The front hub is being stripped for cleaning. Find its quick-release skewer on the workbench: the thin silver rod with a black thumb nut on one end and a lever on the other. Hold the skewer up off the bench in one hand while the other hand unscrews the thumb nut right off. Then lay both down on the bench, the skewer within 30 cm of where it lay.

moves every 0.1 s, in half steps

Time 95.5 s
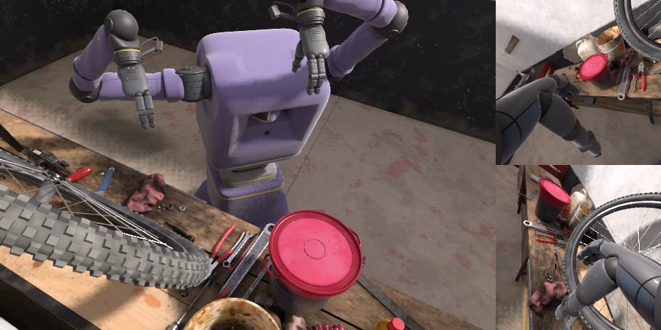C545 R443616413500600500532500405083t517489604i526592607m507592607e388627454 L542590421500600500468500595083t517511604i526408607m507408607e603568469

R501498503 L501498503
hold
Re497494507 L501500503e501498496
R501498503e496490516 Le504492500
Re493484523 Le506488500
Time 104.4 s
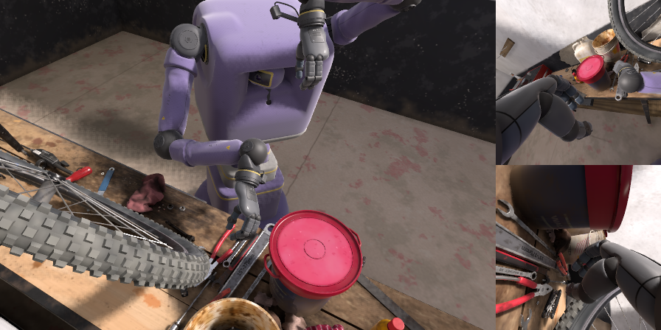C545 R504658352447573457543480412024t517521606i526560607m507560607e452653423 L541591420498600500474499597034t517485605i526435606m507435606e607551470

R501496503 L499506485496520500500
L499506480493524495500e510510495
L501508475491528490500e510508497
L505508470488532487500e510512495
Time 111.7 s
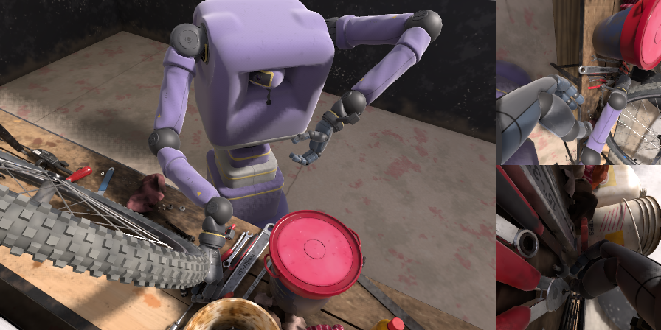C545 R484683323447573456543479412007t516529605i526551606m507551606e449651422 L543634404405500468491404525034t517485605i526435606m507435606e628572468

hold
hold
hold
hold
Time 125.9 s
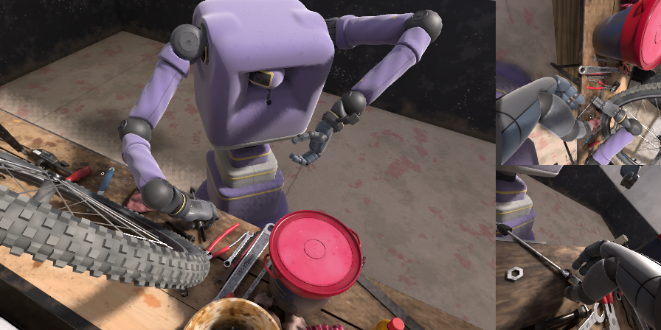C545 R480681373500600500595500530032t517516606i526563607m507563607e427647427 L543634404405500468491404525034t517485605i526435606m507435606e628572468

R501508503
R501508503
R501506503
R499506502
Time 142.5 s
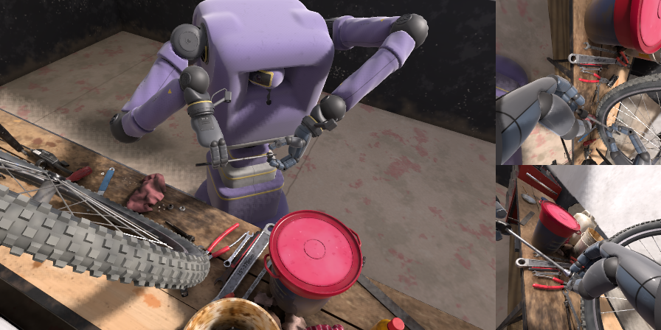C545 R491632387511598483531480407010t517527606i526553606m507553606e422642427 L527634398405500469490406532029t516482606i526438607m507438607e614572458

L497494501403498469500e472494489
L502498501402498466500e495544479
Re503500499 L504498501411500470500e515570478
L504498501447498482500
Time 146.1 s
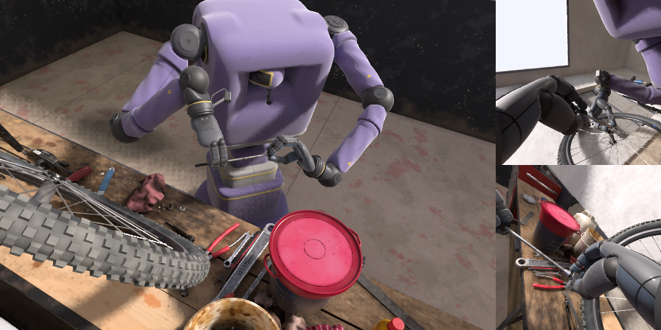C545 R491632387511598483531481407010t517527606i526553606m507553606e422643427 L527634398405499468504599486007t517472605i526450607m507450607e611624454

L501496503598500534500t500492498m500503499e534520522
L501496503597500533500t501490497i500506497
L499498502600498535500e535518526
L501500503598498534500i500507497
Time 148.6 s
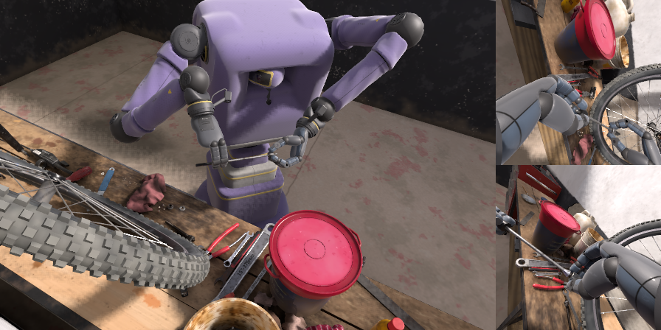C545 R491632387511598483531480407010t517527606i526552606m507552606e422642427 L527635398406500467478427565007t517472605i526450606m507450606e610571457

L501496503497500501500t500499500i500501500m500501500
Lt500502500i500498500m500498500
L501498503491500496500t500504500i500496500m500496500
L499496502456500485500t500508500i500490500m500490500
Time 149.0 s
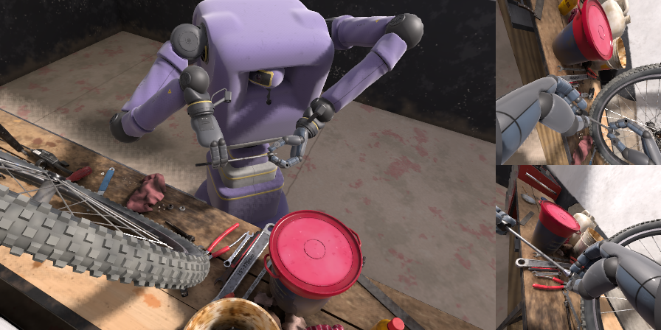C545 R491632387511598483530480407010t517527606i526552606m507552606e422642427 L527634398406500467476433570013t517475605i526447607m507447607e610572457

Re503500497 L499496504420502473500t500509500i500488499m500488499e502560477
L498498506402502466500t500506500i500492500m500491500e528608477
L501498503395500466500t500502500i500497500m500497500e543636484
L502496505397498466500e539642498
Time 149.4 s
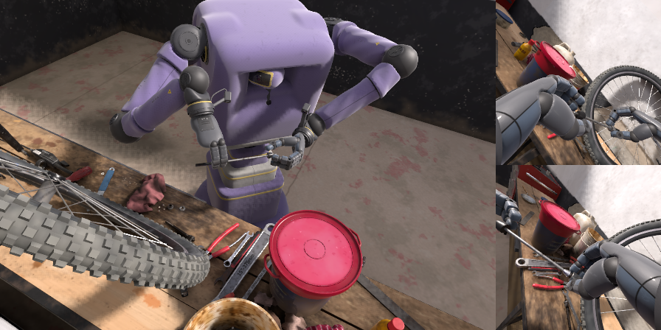C545 R491633387511598483531481407010t517527606i526552606m507552606e422642427 L527634398405499468468502595029t517482605i526437607m507437607e614591453

L502498505399498467500e532636510
L503498503400498465500
L501502503400500465500e491570501
L499498504400502465500
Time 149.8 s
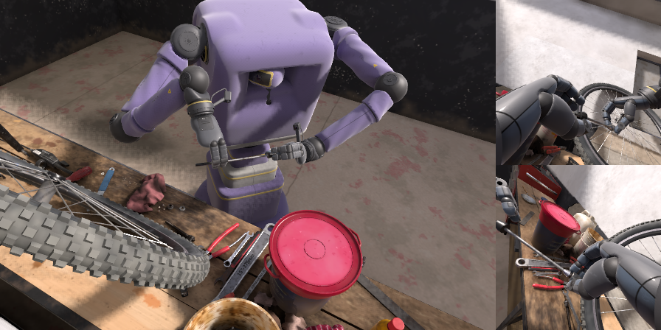C545 R491632387511598483531481407010t517527606i526552606m507552606e422642427 L527634398405499468477573565028t517482606i526438607m507438607e616612454

L500498504402500466500e478542496
L498494506401502468500e477536498
L500498506402502466500e475534497
L500500504400500465500e472520494
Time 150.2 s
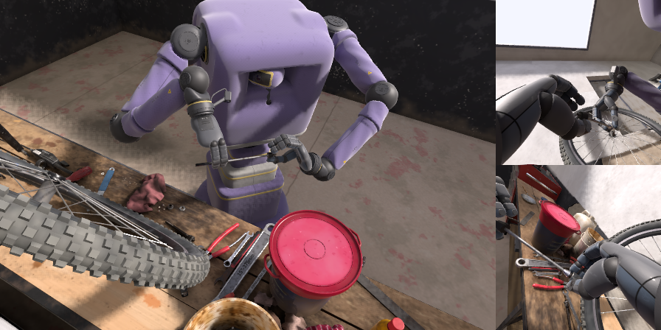C545 R491632387511598483531480407010t517527606i526552606m507552606e422642427 L527634398405499468497600506028t517482606i526438607m507438607e612619453

L500500504400500465500
L498498506398500465500
L500496504396500464500
L502498505396502464500
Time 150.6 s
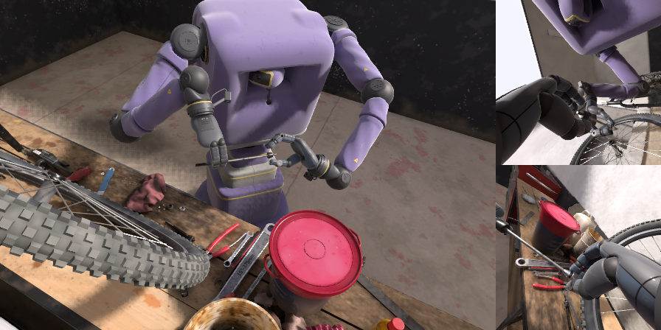C545 R491632387511598483531480407010t517527606i526552606m507552606e421642427 L527634398405499468523566429028t517482606i526438607m507438607e606616450

L501498503399502463500e495458492
L501498503396500464500
L503498503398500465500
L503496503398500465500e521422508
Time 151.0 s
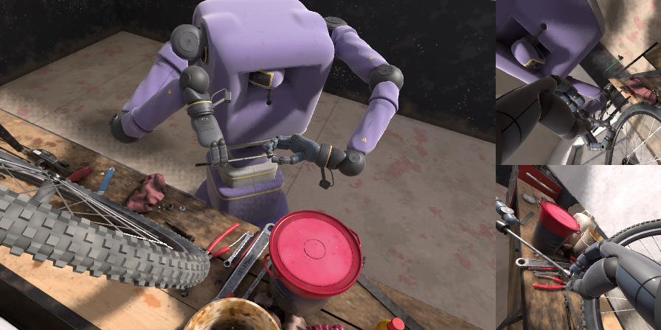C545 R491632387511598483531481407010t517527606i526552606m507552606e422642427 L527634398405500468532491406028t517482606i526438607m507438607e608604449

L501498503398500465500
L501498503396500464500
L504498501396500464500e527430524
L504496501398500465500
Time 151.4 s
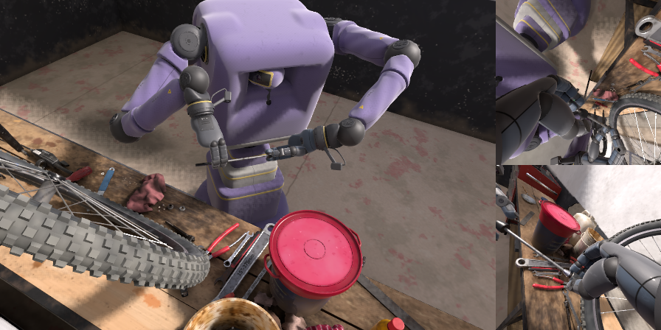C545 R491632387511598483531480407010t517527606i526552606m507552606e422642427 L527634398405500468519420443028t517482606i526438607m507438607e614588454

L501498503398500465500
L500498500398500465500
L502496501400500465500
L500494500401500468500
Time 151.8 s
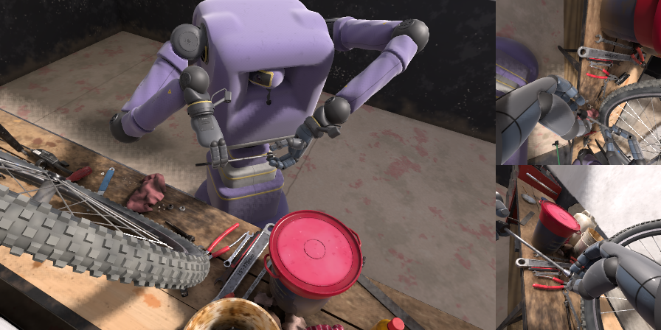C545 R491632387511598483531481407010t517527606i526552606m507552606e422642427 L527635398405500468495401515028t517482606i526438607m507438607e616576458

L499494502403500469500e464462499
L499496502405498469500e472494489
L502498501400498465500e491538479
L502498501411498470500e511566476
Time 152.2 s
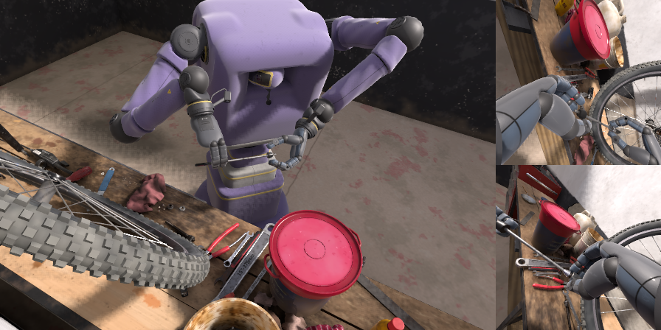C545 R491632387511598483531480407010t517527606i526552606m507552606e422642427 L527635398405500468475439575028t517482606i526438607m507438607e611574456

L502496501446498483500
hold
hold
L500498504
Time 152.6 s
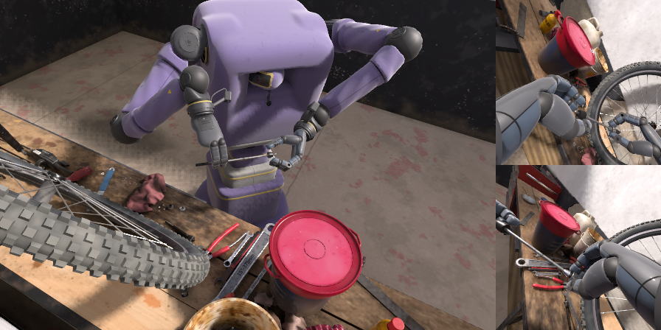C545 R491632387511598483531480407010t517527606i526552606m507552606e422643426 L527634398405499468472452583028t517482606i526438607m507438607e612579455

Lt500494500i500505500m500505500e506508500
Le508510501
Re502500501 L501496503502500501500i500505500m500505500e510514502
L501496503t500496500i500505500m500505500e514516501
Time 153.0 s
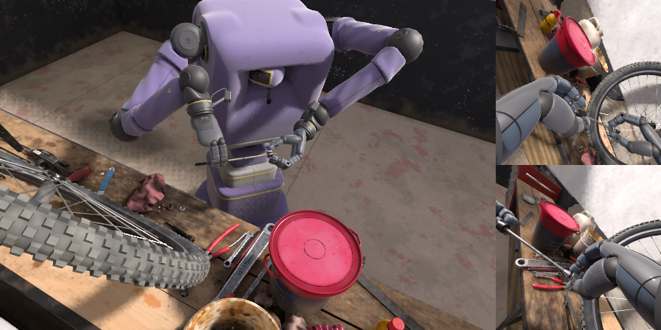C545 R491632387511598483531480407010t517527606i526552606m507552606e421642428 L527634398405499468472452583018t517477606i526443607m507443607e613581455

L502502501504500501500t500497500i500505500m500505500e513518501
L502494501504500501500t500496500i500505500m500505500e509506504
Re501496503 L500494504506500502500t500496500i500505500m500505500e509508504
L500498504509500504500t499500500i500505500m500501500e512512502
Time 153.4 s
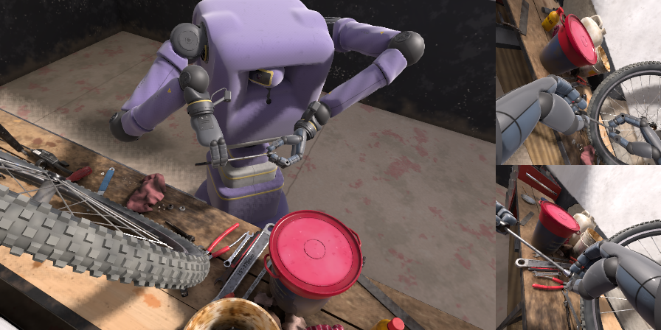C545 R491632387511598483531480407010t517527606i526552606m507552606e421642428 L527634399405499468473448581010t517474606i526448607m507448607e616583456

L502502501519500505500t500501500i500506500e509504504
L502496501538500513500i500506499
L500496504560500521500i500506499
L500496504580500527500i500506499
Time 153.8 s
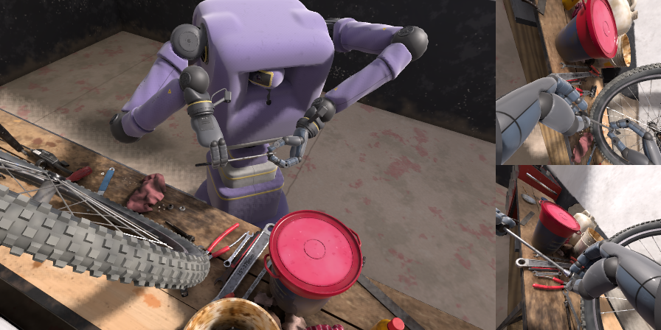C545 R491632387511598483531480407010t517527606i526552606m507552606e422642427 L527635398405499468481420557011t517476606i526450607m507450607e617580457

L501498503593500532500
L501496503597500533500
L499494504597500533500t500494499i500503499m500502499e474484494
L499494504600502535500t500490498i500506498m500503499e489522485
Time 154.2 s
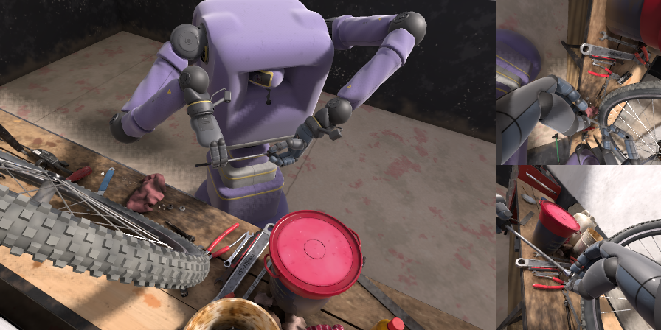C545 R491632387511598483531480407010t517527606i526552606m507552606e422642427 L527634398406499467504401490009t517475606i526450607m507450607e612571458

L500500506602502535500t500487496i500508496m500504498e501560475
L500500506604500536500t500489497i500507497e509594471
L502500505607500535500m500504498
R501496503500500500500 L502498505607502535500i500507497
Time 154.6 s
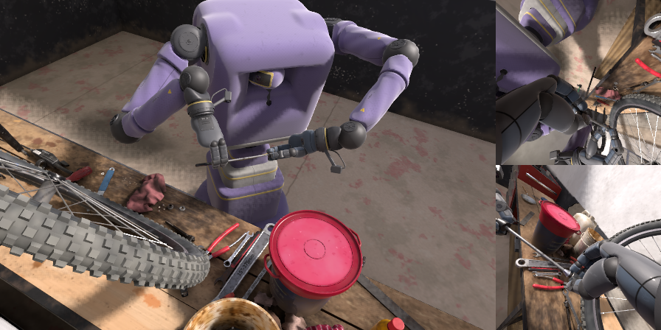C545 R491632387511598483531480407010t517527606i526552606m507552606e422643427 L527634398405500467526441423007t519473606i526451606m507451606e613587453

L500498506606502537500t498490497
L500498506604500536500
L500498506604500536500
R500496504 L500496504603500538500e479580498
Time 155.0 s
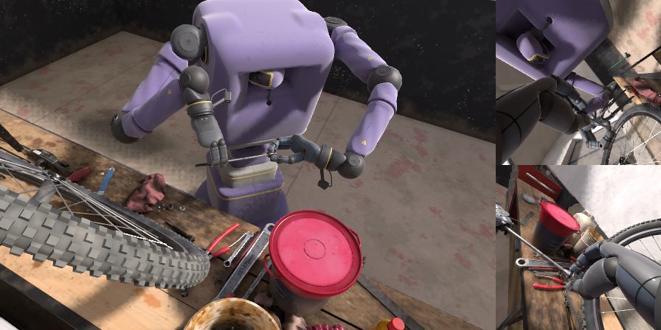C545 R491632387511598483531481407010t517527606i526552606m507552606e422643427 L527634398405500468531520407007t519473606i526451606m507451606e607605449

L500496504606500537500
L500496504606500537500
L500498504604500536500e513554516
L501498503604500536500t497490497
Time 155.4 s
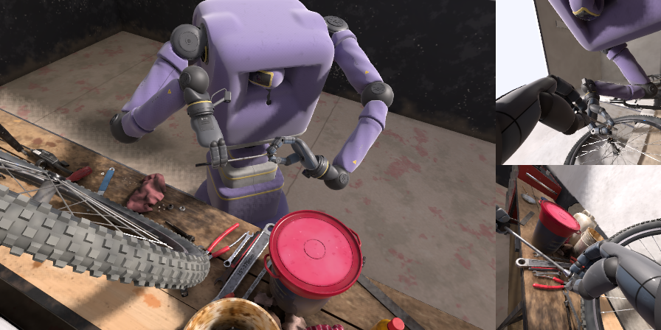C545 R491632387511598483530481407010t517527606i526552606m507552606e422642427 L527634398405499469515586452007t519473606i526451606m507451606e608619451

L501496503602500535500e530536522
L501496503600500535500
L501496503597500533500e536520525
L501498503598498534500e536512523
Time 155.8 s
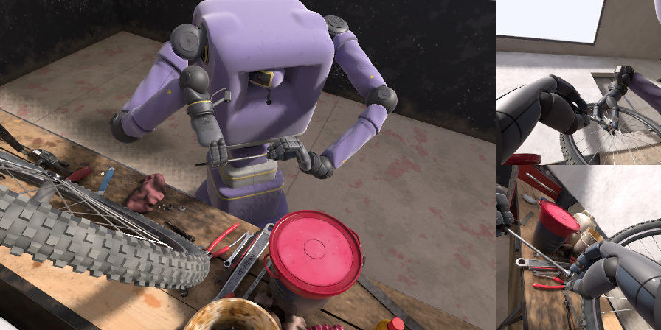C545 R491632387511598483531481407010t517527606i526552606m507552606e422642427 L527634398405499468491596525007t519473606i526451606m507451606e615625456

L502498501602498535500
L502498501598500534500t496490497e536512525
L502498501589500530500e527500519
R501496503 L502496501583498528500
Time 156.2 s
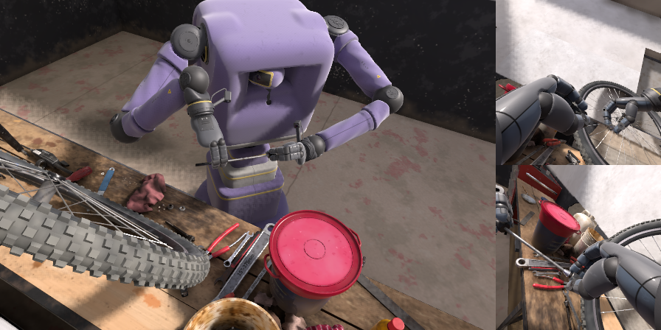C545 R491632387511598483531481407010t517527606i526552606m507552606e422642427 L527634398405499468472552581007t518473606i526451606m507451606e623627461

L501498503582498527500e519480505
L501500503581500529500e513448490
L502498501570500525500e505426481
L502496501555500519500e499424480
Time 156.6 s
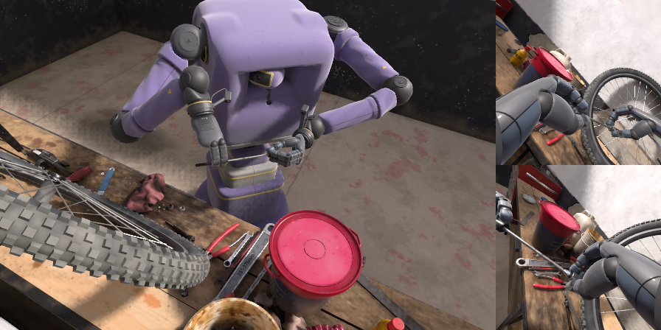C545 R491632387511598483531481407010t517527606i526552606m507552606e422642427 L527634399405499468468496595007t518473606i526451606m507451606e625618460

L502498501544500513500e495432485
L502498501540500513500e494434489
L501498503540500513500e484420487
L501498503540500513500e462382481
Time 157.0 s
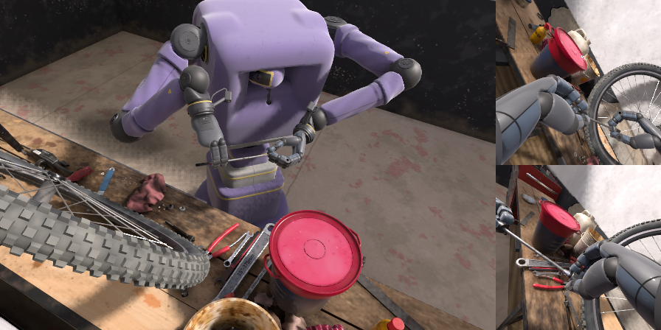C545 R491632387511598483531481407010t517527606i526552606m507552606e422642427 L527634399405499468471464589007t518473606i526451606m507451606e624602457

L502494501540500513500e439354485
L503496499542500514500e438374495
L504492501542498514500e453412505
L504498501544498515500e475444510
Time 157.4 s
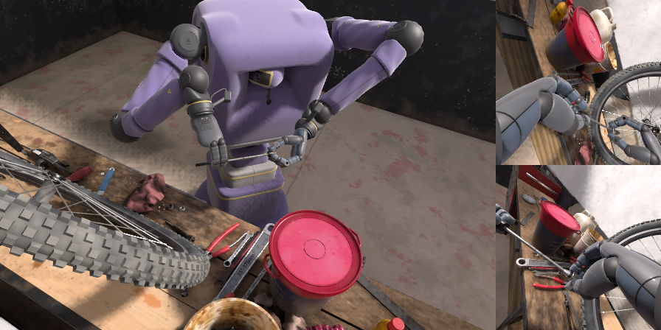C545 R491632387511598483531481407010t517527606i526552606m507552606e422642427 L527634399405499468475439575007t518473606i526451606m507451606e612576456

L504498500534500511500
hold
L500496504504500501500
hold
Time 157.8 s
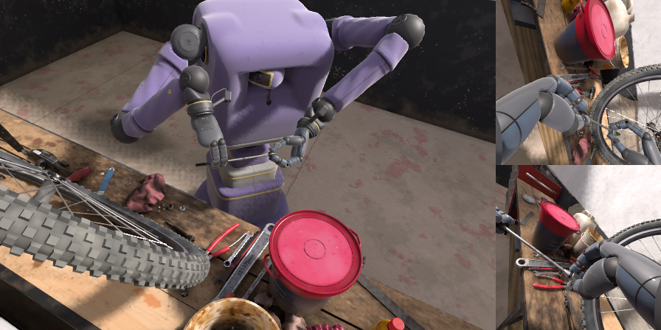C545 R491632387511598483531481407010t517527606i526552606m507552606e422643427 L528634398406500467478427565007t518473606i526451606m507451606e611572457

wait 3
L499496504
hold
hold
Lt496491497m500503499
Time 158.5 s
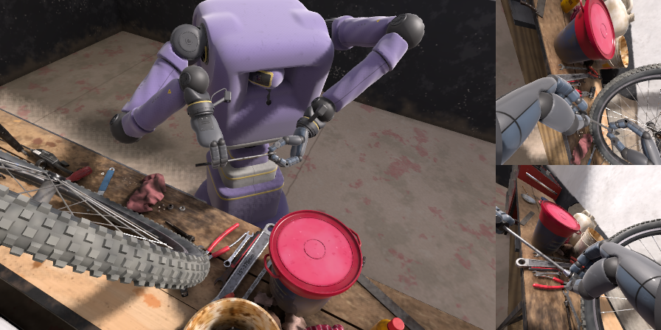C545 R491632387511598483531481407010t517527606i526552606m507552606e422643427 L527634398405500467478427565007t518473606i526451606m507451606e611572457

hold
hold
L505498504
L509498505
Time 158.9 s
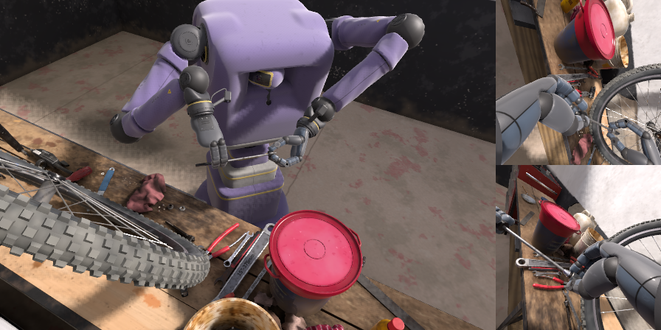C545 R491632387511598483531481407010t517527606i526552606m507552606e422643427 L528634398405500467478427565008t517474606i526451607m507451607e611572457

L510498506
L512498507
L512498507
L512496507
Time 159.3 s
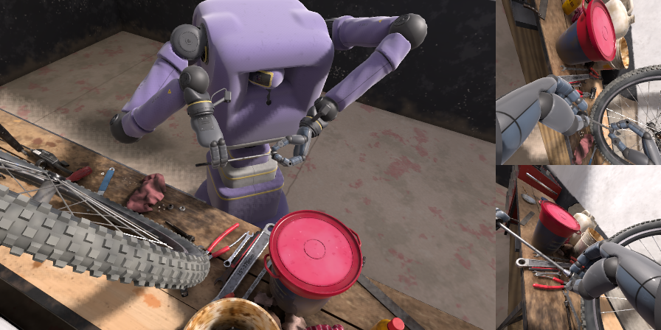C545 R491632387511598483531481407010t517527606i526552606m507552606e422643427 L530634399405500467478427565008t517474606i526451607m507451607e613572458

L510496506
L510498506e505496504
L512498507e505498504
L512498507e509504504
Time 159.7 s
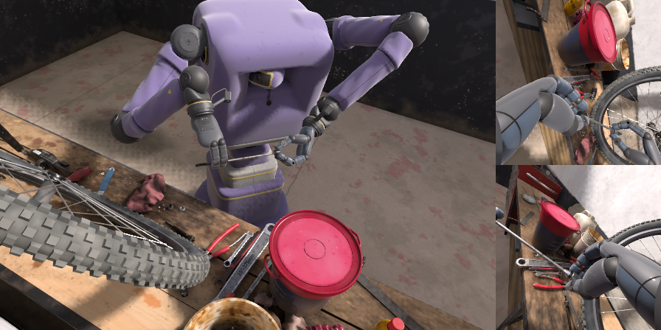C545 R491632387511598483531481407010t517527606i526552606m507552606e422643427 L532635400405500467478427565008t517474606i526451607m507451607e615572459

L512496507e513504505
L512496507e513504505
L511498504e511504504
L511498504e511504504
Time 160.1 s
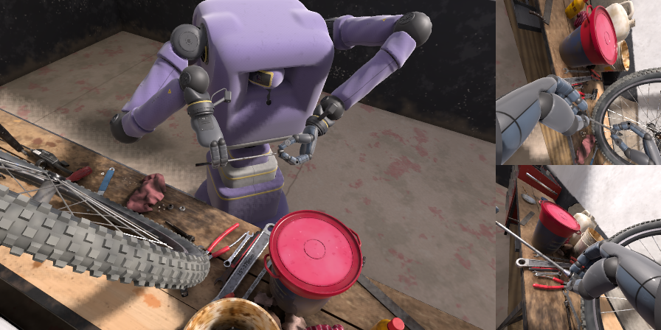C545 R491632387511598483531481407010t517527606i526552606m507552606e422643427 L535634401405500467478427565008t516474606i526451607m507451607e617572461

L510498506e511504504
Le507502503
hold
hold
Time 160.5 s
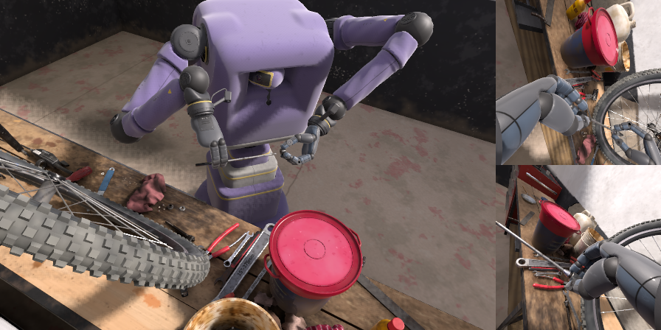C545 R491632387511598483531481407010t517527606i526552606m507552606e422643427 L536635401405500467478427565008t516474606i526451607m507451607e618572461

hold
R508506497501488503500 L508498501496508499500
R516514493500476504500 L515500499491516495500
R518518492500470504500 L516504498490522494500
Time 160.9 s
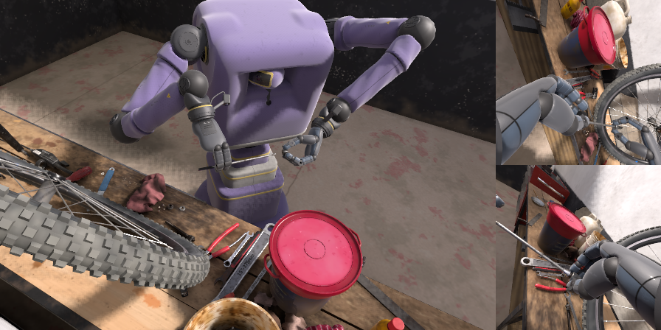C545 R493635385510598485541482411010t517527606i526552606m507552606e421643427 L538635401403501475481430569008t516474606i526451607m507451607e622574462

R516518493502468505500 L510504495488524493500
R514518492502468507500 L507504494485526490500
R511518494500470506500 L503504493483528489500t498490497
R510518495500472504500 L502506490481530488500
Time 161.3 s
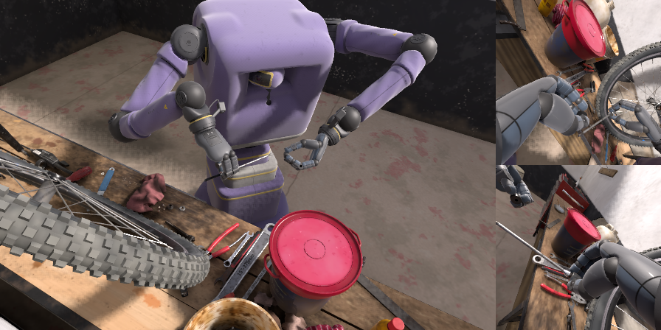C545 R496639383509599488562485423010t517527606i526552606m507552606e420643429 L539636400400506495492440580008t517474606i526451607m507451607e630586464

R510518495502470505500 L501506487481528488500
R508520497502470505500 L499506487479526488500
R505518498500470504500 L496504488479526488500
R504520500500470504500 L494504489479526488500
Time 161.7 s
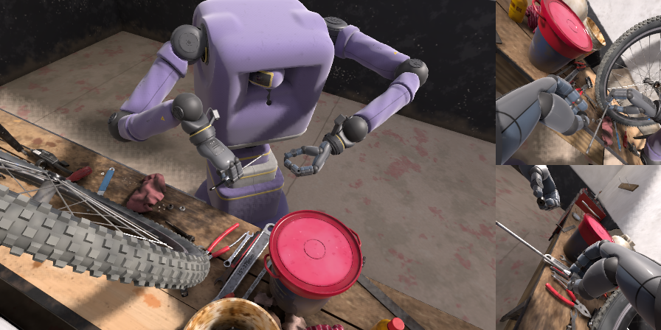C545 R497644382508599491578488439010t517527606i526552606m507552606e420643429 L538638397402516513504453588008t517474606i526451607m507451607e633605465

R503520497502470507500 L492504488479526488500
R501518498502470507500 L492504488477524487500
R500516500502470505500 L490504487475524486500
R498518499500470504500 L487502489475522486500
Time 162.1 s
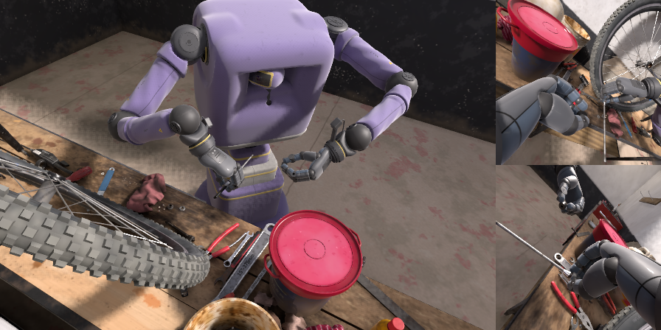C545 R498649382505600494590493458010t517527606i526552606m507552606e420643428 L537640394408530527517468593008t517474606i526451607m507451607e629615462

R496518499500470504500 L485502488475520486500
R494518500502470505500 L486502486474520484500
R494518500502470507500 L486504486474518484500
R492518499502470507500 L485504488472518483500e469496480
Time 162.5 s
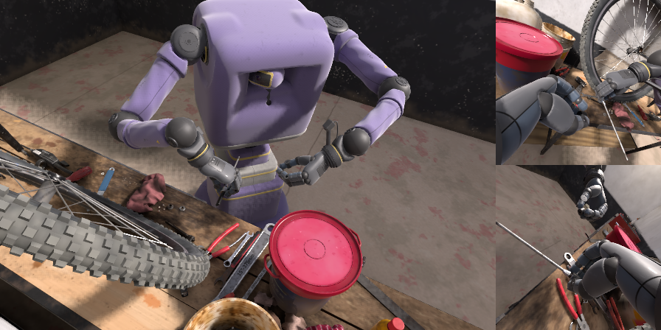C545 R496653381502600495598497479010t517527606i526552606m507552606e421642427 L534642390417546532528484595008t517474606i526451607m507451607e623618458

R490518498502470507500 L485504488472516483500
R487518499500470504500 L484502485472514483500
R487518499500470504500 L484504485473512481500
R486516499502470507500 L482502486471512480500
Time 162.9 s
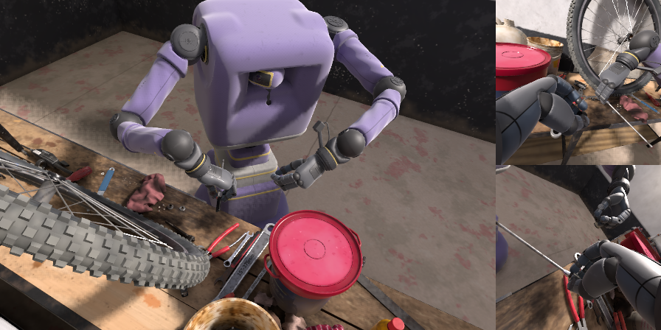C545 R493658380499600496600501502010t517527606i526552606m507552606e422642426 L531644386428563529536499593008t517474606i526451607m507451607e617616455

R484516496502470507500 L482504486471510480500t499490497
R482516495502470505500 L482504486471508480500
R481516495502470505500 L482504486469506480500
R479516494502472507500 L482504486470504478500
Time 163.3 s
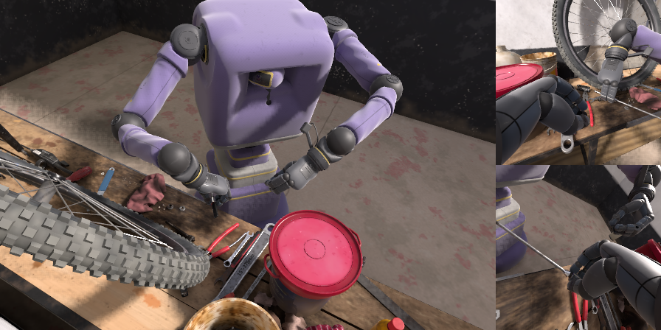C545 R489662378496600497597505525010t517527606i526552606m507552606e424641424 L527646382440578517543514589008t517474606i526451607m507451607e613613452

R479516494500470506500 L479504488472502478500e475468486
R479516494500472504500 L478504485473500476500
R479518494502474505500 L478504485473498476500
R481522493500478504500 L479506488473496476500
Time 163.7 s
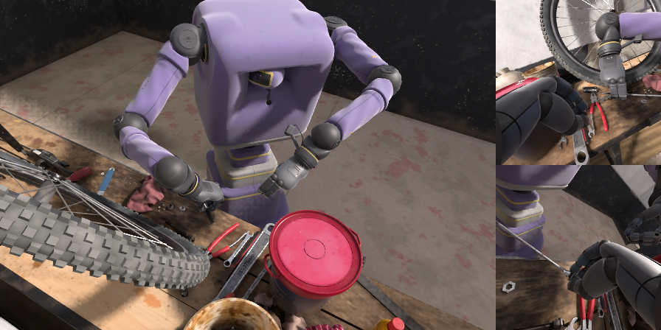C545 R484667376493600496589508544010t517527606i526552606m507552606e426639422 L522648378455589499546524586007t517474606i526451607m507451607e607605449

R486524492500484504500 L479506488473496475500
R489528496500490504500 L477506487476494473500
R493532497499494502500 L477508487478492474500
R497534497 L479506488481490478500e463516490
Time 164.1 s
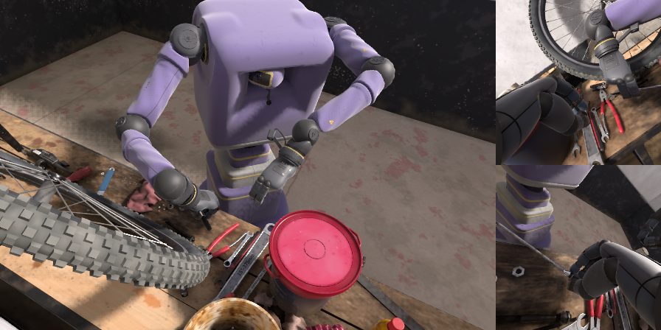C545 R482673375491600496586510550010t517527606i526552606m507552606e428640422 L518650374471594484547529583007t517474606i526451607m507451607e598598447

R497536497 L483504489484490481500e472528494
R499536497 L488502493487492484500e476526495
R499532497 L491502496490494487500e480518496
R498518499
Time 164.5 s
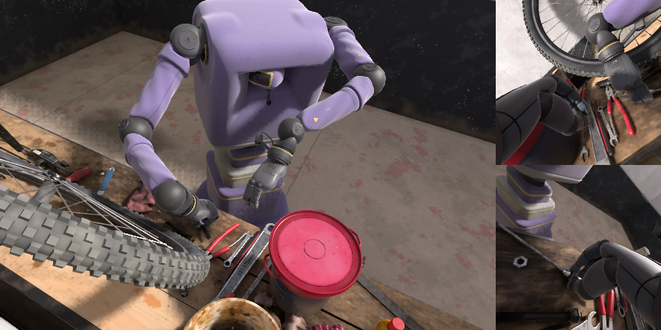C545 R481682373491600496586510550010t517527606i526552606m507552606e429643423 L515652372485595472546532583007t517474606i526451607m507451607e593602446

L500498500498498499500
R501496503
hold
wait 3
R503494503
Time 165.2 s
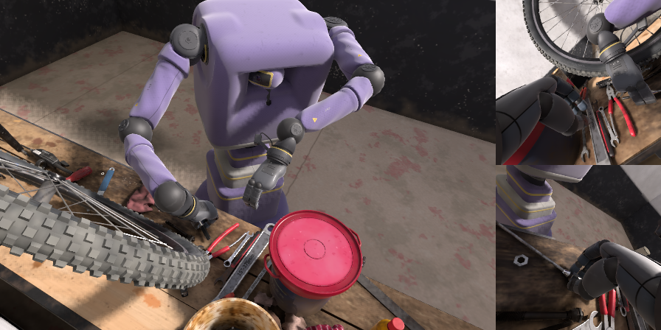C545 R481682373491600496586510550010t517527606i526552606m507552606e429643423 L515652371485595472545532583007t517474606i526451607m507451607e593603445

Rt503534483
hold
hold
R501498503
R501504503
